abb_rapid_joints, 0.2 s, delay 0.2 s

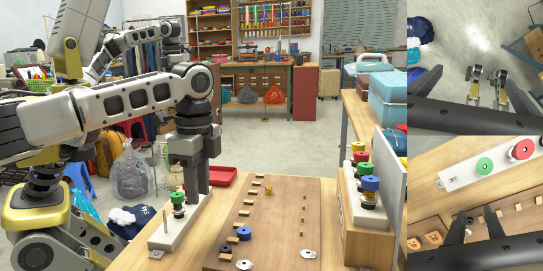R joints 70 117 -57 121 -75 97 57, 227 -474 103, 0 0 -100, 76 66 0, 32. L joints 135 44 -110 100 123 -97 52, 404 199 212, 0 0 -100, 0 -100 0, 110. Torso joints 284. Base. Camera 32 -1014 377, 35 89 -27, 92 -38 -6
T_ROB_R: MoveAbsJ [69.6,116.7,-57.3,121.1,-74.6,97.5,57.0], vmax, fine, tool0;
T_ROB_R: g_MoveTo 31.9;
T_ROB_L: MoveAbsJ [135.0,43.6,-110.3,99.6,123.1,-97.0,52.3], vmax, fine, tool0;
T_ROB_L: g_MoveTo 110.0;
Set_torso [284.1];
Set_base [0.0,0.0,0.0];

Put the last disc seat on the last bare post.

T_ROB_R: MoveAbsJ [72.4,114.0,-60.7,113.4,-78.2,99.0,3.4], vmax, fine, tool0;
